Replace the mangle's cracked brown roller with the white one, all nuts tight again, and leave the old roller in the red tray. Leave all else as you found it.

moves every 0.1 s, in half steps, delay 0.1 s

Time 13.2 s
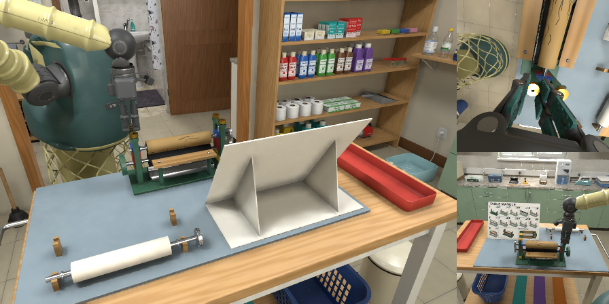C527 R428590480499600500550500413020e316500453

R503502503503388500500
R503502503503390500500
R503502503503390500500e499546467
R503502503503390500500
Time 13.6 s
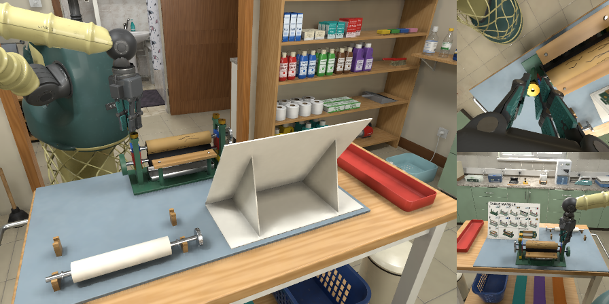C527 R428590480499600500597501477020e316510446

R503502503503388500500e499546470
R503502503503388500500
R503502503501396498513
R503502503501430498500
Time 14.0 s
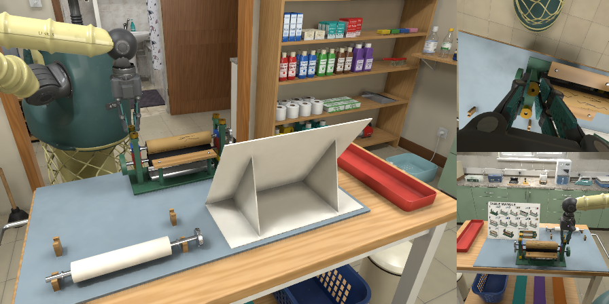C527 R428590480498600500589502546020e316516442

R502502501501470498500
hold
R500498500500498500500
hold
